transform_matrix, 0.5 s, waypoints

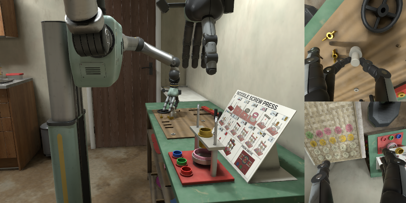R 376 -545 440, 0 0 -100, 0 100 0, 126, tips 0 -75 145, 23 74 147, 0 74 147, -23 74 147. L 438 508 72, -1 0 -100, 61 79 -1, 16, tips 0 18 144, 23 -90 139, 0 -16 146, -23 -91 139. Base. Camera 263 -1028 469, 2 97 -22, 100 -2 -1
right matrix: -1.000 0.000 -0.003 0.376 0.000 1.000 0.000 -0.545 0.003 0.000 -1.000 0.440; gripper: 0.126; thumb: 0.000 -0.075 0.145; index: 0.023 0.074 0.147; middle: 0.000 0.074 0.147; ring: -0.023 0.074 0.147
left matrix: -0.793 0.609 -0.008 0.438 0.609 0.793 -0.003 0.508 0.005 -0.007 -1.000 0.072; gripper: 0.016; thumb: 0.000 0.018 0.144; index: 0.023 -0.090 0.139; middle: 0.000 -0.016 0.146; ring: -0.023 -0.091 0.139
base: 0.000 0.000 0.000

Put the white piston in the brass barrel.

right matrix: -1.000 0.000 -0.003 0.376 0.000 1.000 0.002 -0.545 0.003 0.002 -1.000 0.440
left matrix: -0.796 0.606 -0.010 0.443 0.606 0.796 -0.001 0.483 0.008 -0.007 -1.000 0.118; gripper: 0.001; thumb: 0.000 0.003 0.138; index: 0.023 -0.081 0.144; middle: 0.000 0.008 0.135; ring: -0.023 -0.080 0.144
